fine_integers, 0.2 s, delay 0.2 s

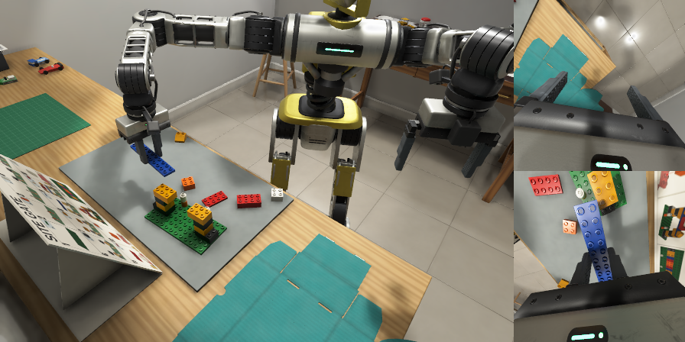R 376 -448 133, 0 0 -100, 79 -61 0, 31. L 499 157 286, 0 0 -100, 0 100 0, 110. Base. Camera 991 -116 661, -75 -7 -66, -13 99 3
37640,-44805,13333,28149,13882,-60,3077,49921,15699,28600,-15,31413,8,11000,0,0,0

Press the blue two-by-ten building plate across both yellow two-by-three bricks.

45557,-36838,13858,27114,15802,7,0,49931,15696,28598,-14,31414,0,11000,-3,0,2
